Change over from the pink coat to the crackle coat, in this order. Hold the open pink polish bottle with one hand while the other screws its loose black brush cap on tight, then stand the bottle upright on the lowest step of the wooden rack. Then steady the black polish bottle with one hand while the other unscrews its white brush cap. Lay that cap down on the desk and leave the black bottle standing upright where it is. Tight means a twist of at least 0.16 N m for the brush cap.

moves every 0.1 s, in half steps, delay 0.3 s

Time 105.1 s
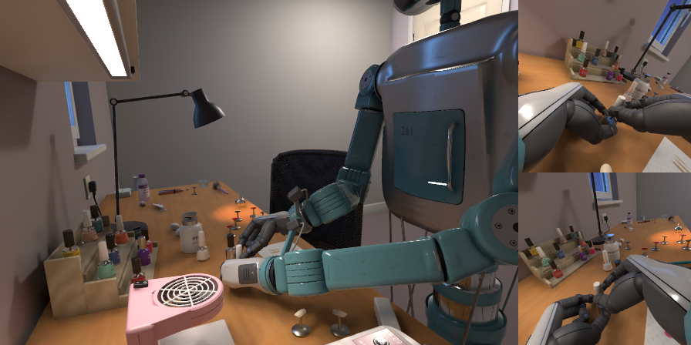C509 R487570412433561459448499585001t516535623i516559624m506544568e565548474 L486578410491547588600500510011t516471624i516435625m507456563e582540354

R494500502500460500500
R494500502500460500500i507465479m500501498e475486569
R493500504500458500500
R494500502500458500500
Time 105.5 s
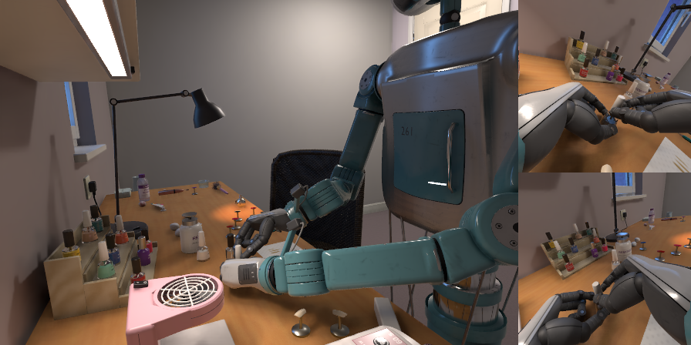C509 R486570412445562444428499569001t517535624i516559624m507544564e563548487 L485578409491547588599500510011t516471624i516434625m507456563e582540354

R494498500499460498500
R494498500497462500500t501540477i507467481
R496498501497474500500
hold
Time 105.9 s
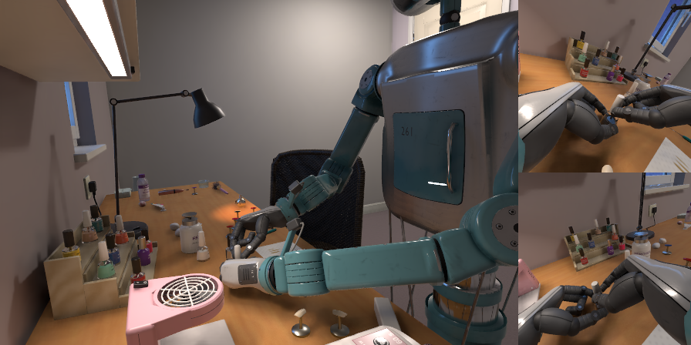C509 R486570412464562431411499545002t519534624i516557623m507545563e557545500 L485578409491547588599500510011t517471624i516435625m507456563e582540354

hold
hold
R498500494500482500500
R495500494500468500500t499541477e459462530
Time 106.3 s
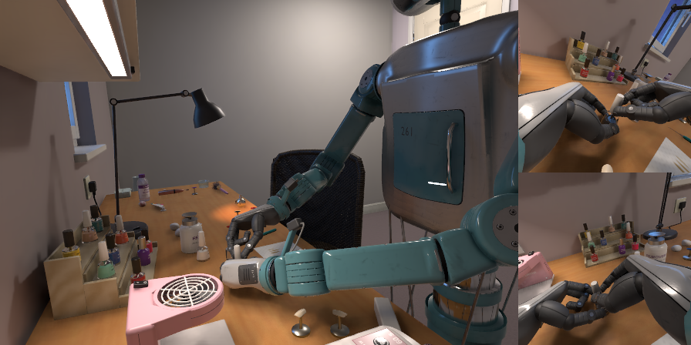C509 R485570413477562425404499529001t521534624i516557623m507545562e553541507 L485578409491547588599500511011t519472624i516435625m507456563e582540354

R493500495500460500500
R495502497502460499500t499536480i506469483 Lt498461482m500499500
R493504495500460497500t503527486i506472485m500500501
R493506498499464498500t503524488i506473486
